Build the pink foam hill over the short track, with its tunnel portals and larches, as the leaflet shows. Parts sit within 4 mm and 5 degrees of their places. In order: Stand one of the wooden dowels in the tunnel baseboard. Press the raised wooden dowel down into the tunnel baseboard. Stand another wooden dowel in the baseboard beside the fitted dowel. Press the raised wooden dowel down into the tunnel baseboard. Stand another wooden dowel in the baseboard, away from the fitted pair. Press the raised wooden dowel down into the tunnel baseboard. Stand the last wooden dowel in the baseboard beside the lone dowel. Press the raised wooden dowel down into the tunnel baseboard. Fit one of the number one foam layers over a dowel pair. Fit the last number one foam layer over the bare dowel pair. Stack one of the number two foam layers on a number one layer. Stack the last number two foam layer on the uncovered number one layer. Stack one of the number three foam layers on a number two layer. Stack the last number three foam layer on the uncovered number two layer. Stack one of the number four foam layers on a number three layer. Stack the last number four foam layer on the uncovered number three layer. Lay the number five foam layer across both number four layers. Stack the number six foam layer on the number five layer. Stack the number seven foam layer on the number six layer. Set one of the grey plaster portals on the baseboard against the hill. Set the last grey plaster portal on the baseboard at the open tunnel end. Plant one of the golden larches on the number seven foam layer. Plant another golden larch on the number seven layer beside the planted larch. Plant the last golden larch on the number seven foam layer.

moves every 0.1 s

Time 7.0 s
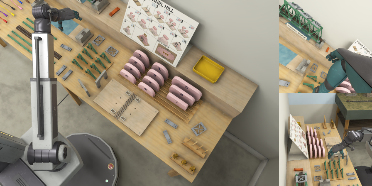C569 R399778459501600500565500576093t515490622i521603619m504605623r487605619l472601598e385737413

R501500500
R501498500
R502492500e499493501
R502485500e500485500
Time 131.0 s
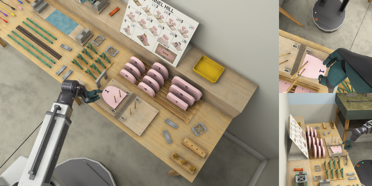C569 R440817368572555543456583467035t515523622i521572623m504572623r488573619l472575608e410768335

R528462515512521510500
R535479519514526513500
R538491520515529514500
R539497520515529514500
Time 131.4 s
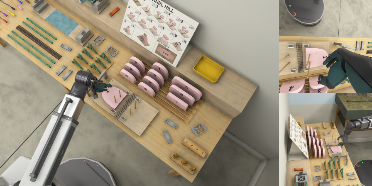C569 R455810376574563526434575505034t515523622i521572623m504572623r488573619l472575608e426757341

R537498519515529515500
R537497518515529515500
R538497518515529516500
R538498518514529516500
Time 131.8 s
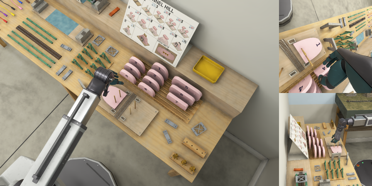C569 R470809383565575510431553549034t515523622i521572623m504572623r488573619l472575608e445756345

R538498518513529517500
R538497517513529517500
R538497516514528518500
R537498516513528518500
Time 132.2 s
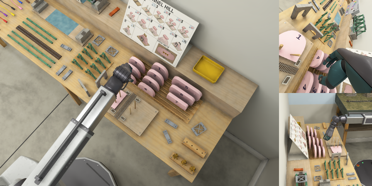C569 R485808391545589501450524583034t515523622i521572623m504572623r488573619l472575608e464756348

R537498516513528518500
R538498516513528518500
R538499515513527519500
R537499515514527520500
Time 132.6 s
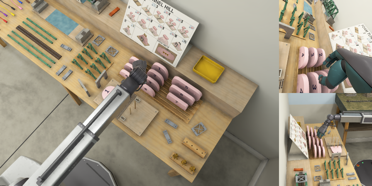C569 R499808398519598505485498599034t515523622i521572623m504572623r488573619l472575608e481758349

R537499514514527520500
R536500514513526520500
R536500514514525520500
R536500513514525521500
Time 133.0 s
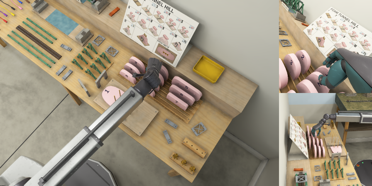C569 R514808405493597522527480594034t515523622i521572623m504572623r488573619l472575608e495763348

R535501513515525521500
R535501513515525521500
R531502512513522519500
R521509508509516513500
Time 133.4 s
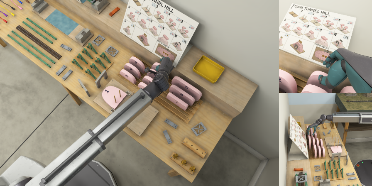C569 R527808411477586545563478575034t515523622i521572623m504572623r488573619l472575608e506770348

R511514504505509507500
R504510502503504503500
hold
hold
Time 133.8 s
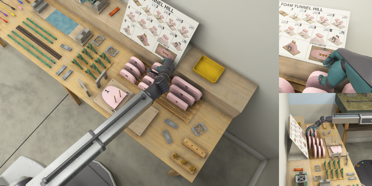C569 R529811412476583550568478570034t515523622i521572623m504572623r488573619l472575608e508775348

hold
hold
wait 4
R500510498t500503500i500499500m500496500r500496500l500497500
R501521497499500499500t500505500i500497500m500494500r500495500l500496500
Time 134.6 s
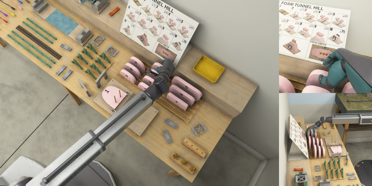C569 R528813412476584550568478570034t515523622i521572623m504572623r488572619l472574608e507776348

R501525498r500495500l500496500
R501523499t500504500i500497500m500494500r500495500l500495500
R501514500t500504500i500497500m500494500r500495500l500494500
Rt500504500m500494500r500495500
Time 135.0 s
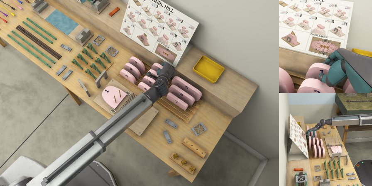C569 R529822411477584549567478570021t515529622i521567623m504563623r488564619l472566608e507784348

Rt500504500i500497500m500494499r500495500l500495500
Rt500499500i500497500m500500499r500495500l500495500
Ri500497500r500500499l500495500
Ri500497500r500501500l501495500
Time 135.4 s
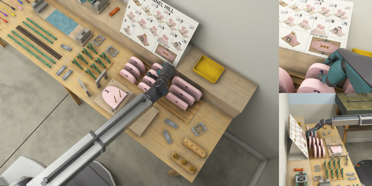C569 R529822411477584549567478571020t515528622i521564623m504562623r488562619l472561608e507784348

Ri500497500l501501500
Ri500496500r500501500
Ri500496499
Rt500505499i500499500r500499500l500498500
Rt500512497i499497500m500498500r500499500l500497500
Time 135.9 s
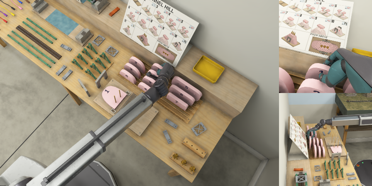C569 R529822411477584549567478571019t515528622i521561622m504563622r488563619l473562608e507784348

Rt501518495i499494499m500496499r500498499
Rt501515495m500497499r500498499
Rt501515495i500492498
R500498499t501515494m500498499
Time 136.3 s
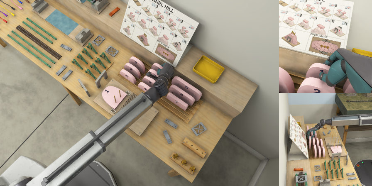C569 R529822411477584549567478571014t516531622i521561622m504561622r487561619l472561608e507784348

R500487499t500509497i500495499m500500499r500501500
R501472500r500501500
R500455499
R499443497500501502500t500509497i500494498m500497500l500497500
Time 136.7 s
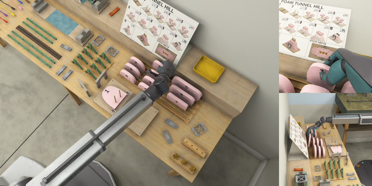C569 R529811411477584549567478570013t515533621i521560622m504561621r487562619l473560608e507774347

R498439490501503507500
R496445482501505513500t501511496i500493498
R493467472500509521500t501513496i499493498
R492490464500511526500t501515495i499492498m500498499
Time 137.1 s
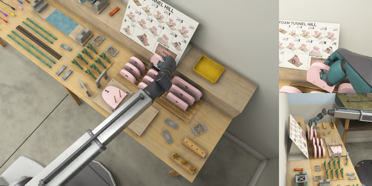C569 R526789404466579551576491564012t516533621i521560622m504560622r487562619l472558608e507755341

R491503461500513529500m500497499
R490506461500513529500i500490498l501499500
R489506461499513529500m500496499
R489506460498514529500
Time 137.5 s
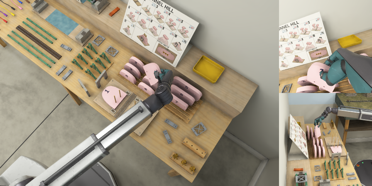C569 R521790388448560560584525548010t516534621i521559622m504559622r487562619l473558608e506756326

R489506460498514529500
R489506460498514529500
R488506461497514529500
R488507460496514528500
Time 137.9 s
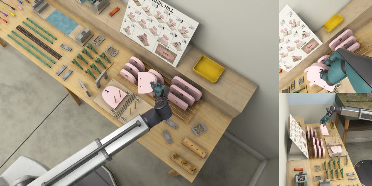C569 R516791371441538571574561529010t516534621i521558622m504558622r487562619l473558608e504758311

R488507460495514528500
R487507460495515528500
R487506460495515528500
R487506460494514528500
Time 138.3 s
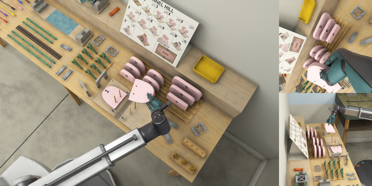C569 R511793354447520582548587509010t516534621i521558622m504558622r487562619l473558608e500760296

R487506460494514528500
R487508462494514526500
R491518471495510520500
R495528483496506512500t500514495i500493498m500496498l500499500
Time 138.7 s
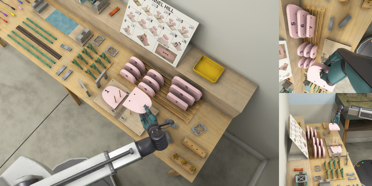C569 R506796339458510590514599495010t516534621i521558622m504558622r487562619l473558608e497763283

R498531493498502506500
R500526498
R501516500
hold
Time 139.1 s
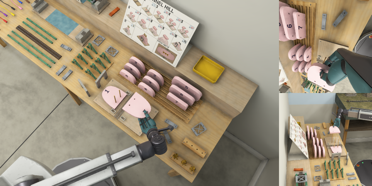C569 R505807337460509591509599494010t516534621i521558622m504558622r487562619l473557608e497772281

hold
hold
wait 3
R501501501
hold
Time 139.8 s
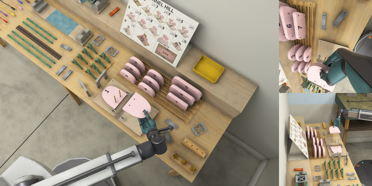C569 R505807337459510591509599493010t516534621i521558622m504558622r487562619l473557607e498772281

R501500501
hold
hold
R501505500502501501500
R501509500503501502500
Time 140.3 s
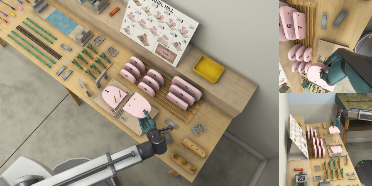C569 R505808337460509591508599494010t516534621i521558622m504558622r487562619l473557607e498773281

R501510500503501502500
R501510500502501501500
R500507500
R500506500t499514495m501495498
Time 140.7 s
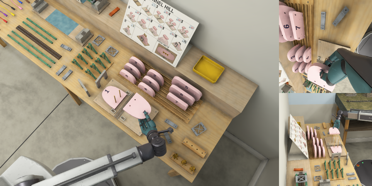C569 R505811337461505592507600498010t516534621i521558622m504558622r487562619l473557607e498778280

R501507500
R501508500
R500508500
R500508501500499500500
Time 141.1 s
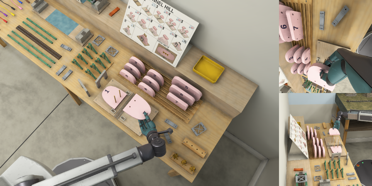C569 R505815337461505592506600497010t515533622i521558622m504558621r487562619l473557607e498780280

R501507501
R501505500
hold
hold
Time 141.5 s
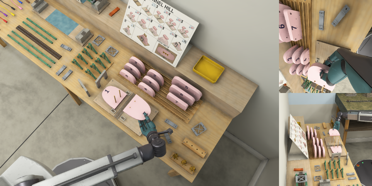C569 R505817337460505592506600498010t515533622i521558622m504558621r487562619l473557607e498782280

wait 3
Rt500507498i500497499m500498499
R501499501t500499500i500499500m500501500
R501498501i500501500r500501500l500501500
Rm500501500
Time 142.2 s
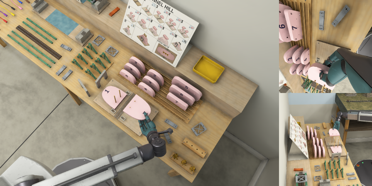C569 R505816337460505592507600498014t515530622i522559622m504559622r487562619l473557608e498782280

R500499500t500501499i500501500m500501500r500502500l500502500
Rt500500499i500501500m500501500r500502500l500502500
R500503500t500497499i500505501m500505500r500505500l500505500
R501507501t500493500i500512501m500511501r500509500l500508500
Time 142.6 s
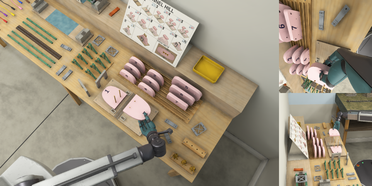C569 R505817337460505592506600498019t515529621i522562623m504563622r487566619l473561608e498782280

R501514501t500491500i499513500m500512501r500510501l499513500
R501520501t500495501i499508500m500507501l500510500
R501524500r500502500
R500527500t500501500i500500499r500499500l500503500
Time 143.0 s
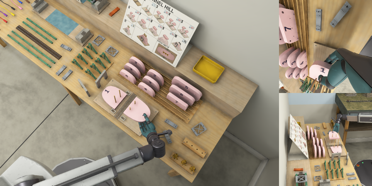C569 R505826337460505591506600498035t515522622i521573623m504572623r487574619l473573608e499788280

R501529500t500501500l500502500
R500529501498500500500
R500519502493500497500
R499507502487500494500
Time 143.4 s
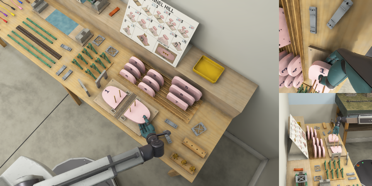C569 R505835337460512591509599491033t515523622i521572623m504568623r487573619l472574608e498796282

R499503502483501493500m500504500
R500503502482501493500
R501503500483500493500m499505500
R502503498483500493500
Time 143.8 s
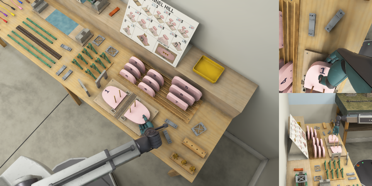C569 R505838337463538585520592467035t515523622i521572623m504573623r487573619l472574608e494788289

R503502494483500492500
R505501490484500493500m500499500
R507500486490500496500
R508500484
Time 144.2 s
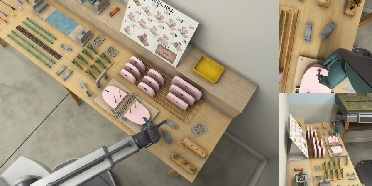C569 R508838331467556576527583451035t515523622i521572623m504573623r487573619l472574608e492783294

R505500489
hold
hold
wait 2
R505492492
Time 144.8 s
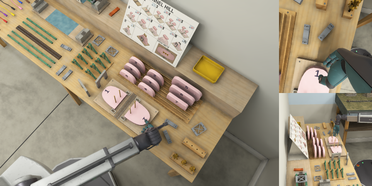C569 R508838330467556576527583451035t515523622i521572623m504573623r487573619l472574608e493783291

R508483488499497498500
R503482507495488492500
R496486533491479487500
R492488549489474484500
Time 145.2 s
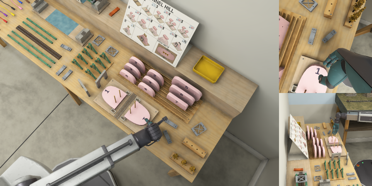C569 R509832332461565566543576451035t515523622i521572623m504573623r487573619l472574608e493776298

R490489553489472483500
R489490554489472482500
R490490553489472483500
R490490552489472483500
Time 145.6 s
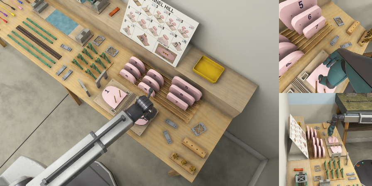C569 R505828351459582540575556463035t515523622i521572623m504573623r487573619l472574608e484770325

R489490552489472484500
R488491552489472484500
R488491551489472484500
R488491550489472483500
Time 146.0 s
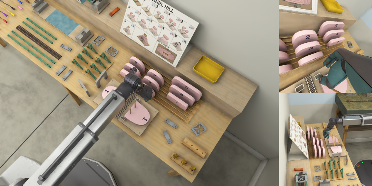C569 R500824375472596505596528497035t515523622i521572623m504573623r487573619l472574608e473767349

R488492550488472483500
R488492550488473483500
R487492549488473483500
R487492548488473483500
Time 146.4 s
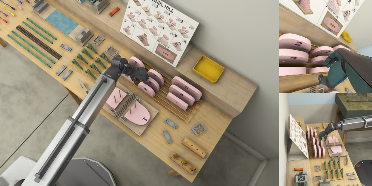C569 R496821393497599483595508530035t515523622i521572623m504573623r487573619l472574608e459767370

R487493548488474483500
R487493548487474482500
R487493547487474482500
R487494545488476482500
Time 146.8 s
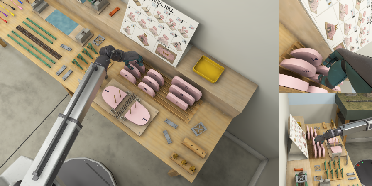C569 R490817416536588469573494568035t515523622i521572623m504573623r487573619l472574608e446771387

R489496540489478483500
R493504528492484488500
R497511514496491494500
R500509504499497498500
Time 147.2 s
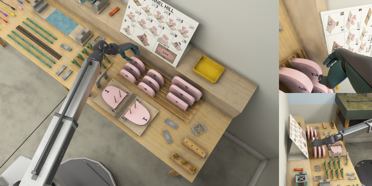C569 R487818429559575470553492584035t515523622i521572623m504573623r487573619l472574608e439777395

hold
R501500499501500500500
hold
hold
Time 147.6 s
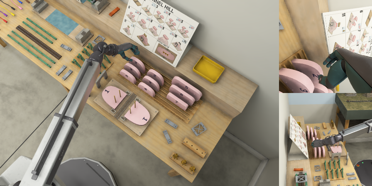C569 R487818429560575471553491585035t515523622i521572623m504573623r487573619l472574608e439778395

hold
hold
R502500499
hold
R501500499
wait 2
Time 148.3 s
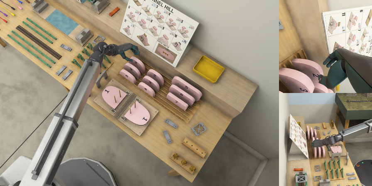C569 R487819429560575471553491585035t515523622i521572623m504573623r487573619l472574608e439778395

R502510499499500500500t500502500m500499500r500498500l500499500
R503520499t500505500i500497500m500495500r500495500l500496500
R502524499t500505500r500495500l500496500
R501521500t500505500i500497500m500495500r500495500l500495500
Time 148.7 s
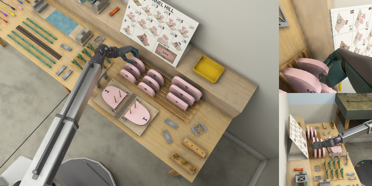C569 R488826429560574470553492585027t515527622i521570623m504568623r487568619l473571608e439784395

R501513500500500500500t500504500i500497500m500495500r500495500l500495500
Rt500504500i500496500m500495500r500495500l500494500
Rt500504500m500495500r500495500l500495500
Rt500504500i500496500m500495500r500495500l500495500
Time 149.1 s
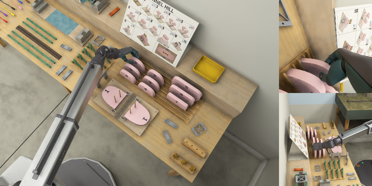C569 R488829429560574470553492585019t515531622i521566623m504563623r487563620l472564608e439787395

Rt500499500i500496500m501500500r500497500l500495500
Ri500496500m500501500r500500499l500495500
Rt500500499i500496499r500501500l500495500
Ri500496499r500501500l500495499
